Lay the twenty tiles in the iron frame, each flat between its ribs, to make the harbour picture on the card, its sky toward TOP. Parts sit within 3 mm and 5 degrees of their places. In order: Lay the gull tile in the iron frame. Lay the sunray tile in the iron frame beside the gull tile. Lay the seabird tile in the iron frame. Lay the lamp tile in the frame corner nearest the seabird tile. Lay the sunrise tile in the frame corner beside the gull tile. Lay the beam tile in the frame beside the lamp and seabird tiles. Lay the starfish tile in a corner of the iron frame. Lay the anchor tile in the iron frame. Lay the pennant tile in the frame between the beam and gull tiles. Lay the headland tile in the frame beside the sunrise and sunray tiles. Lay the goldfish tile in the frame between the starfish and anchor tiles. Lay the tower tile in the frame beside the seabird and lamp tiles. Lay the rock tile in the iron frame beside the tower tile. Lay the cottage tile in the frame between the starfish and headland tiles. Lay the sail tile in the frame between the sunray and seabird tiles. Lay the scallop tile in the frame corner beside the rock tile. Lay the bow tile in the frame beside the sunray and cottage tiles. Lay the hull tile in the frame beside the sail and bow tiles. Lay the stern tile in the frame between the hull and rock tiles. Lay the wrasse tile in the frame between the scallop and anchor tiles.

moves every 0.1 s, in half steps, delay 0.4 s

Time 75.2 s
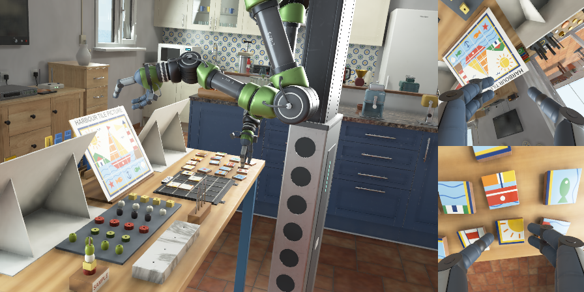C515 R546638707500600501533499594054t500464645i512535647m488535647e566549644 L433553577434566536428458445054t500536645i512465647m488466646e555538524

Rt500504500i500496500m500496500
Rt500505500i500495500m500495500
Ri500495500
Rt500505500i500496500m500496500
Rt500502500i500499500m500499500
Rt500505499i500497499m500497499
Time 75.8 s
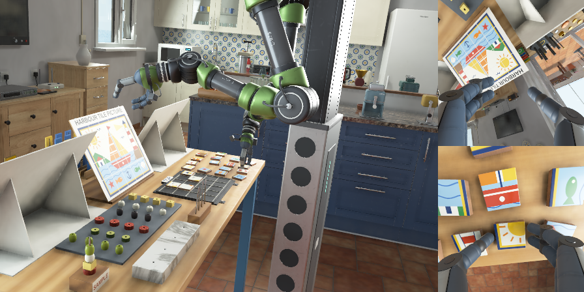C515 R546640707500600501533499594052t500464645i512533647m488533647e566549645 L433553577434566536428458445054t500536645i512465647m488466646e555538524

Ri500497499
Ri500496499m500497499
Rm500497500
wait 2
R500486500
R499472499
R494460490506488500500
R483456478510472502500
R469460458515446502500
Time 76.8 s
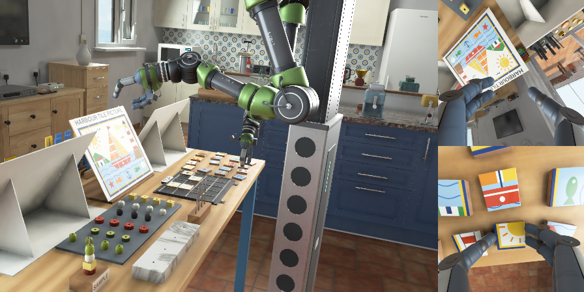C515 R546640707500600501533499594045t500467645i512529646m488529646e566549645 L433553577434566536428458445054t500536645i512465647m488466646e555538524

R455466443521422503500
R445474429521402503500
R440480423518390503500
R437486422514384501500
R435488424510382499500
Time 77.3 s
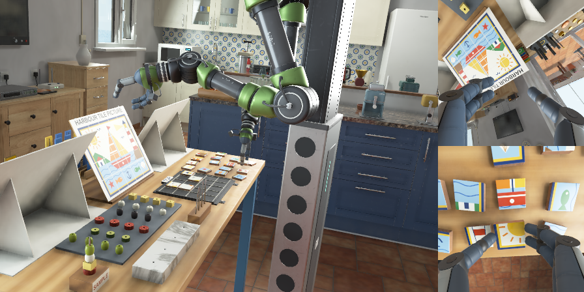C515 R543633704499600506519494598045t500468645i512529646m488530647e568549639 L433553578434566536428458445054t500536645i512465647m488466646e555538524

R435492424509380498500
R435492424507380496500
R435494424506380495500
R434494425505380493500
R432496424504380489500
